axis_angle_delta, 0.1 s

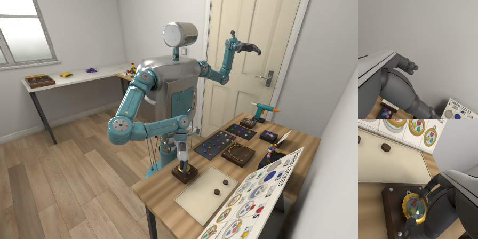R 400 -279 35, 0 1 -100, 67 -74 -1, 32, tips 16 14 110, 16 78 109, 6 45 63. L 353 347 497, 45 -86 -24, -89 -46 -2, 96, tips 15 12 123, 21 -106 124, 4 -106 125. Base. Camera 783 -726 636, -59 64 -49, 73 68 0

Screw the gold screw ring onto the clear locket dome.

right position: 0.0 0.1 -0.1; rotation: -0.01 0.01 -1.00 24.3; gripper: 1.7; thumb: 0.1 0.5 0.0; index: 0.0 -0.4 -0.1; middle: 0.0 0.0 0.0
left position: 0.0 0.0 0.0
